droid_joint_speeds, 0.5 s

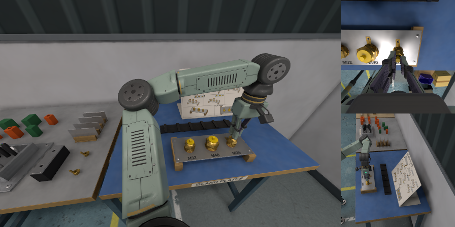R joints -13 115 71 104 61 100 82, 531 -314 996, 0 0 -100, 0 -100 0, 10. Torso joints 577. Base. Camera 243 -11 1323, 81 -11 -58, -13 -99 0

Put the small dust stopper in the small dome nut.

[0.00, -0.02, 0.02, 0.03, 0.02, -0.02, -0.01, 0.93, 0.000, 0.000, 0.000, 0.000]
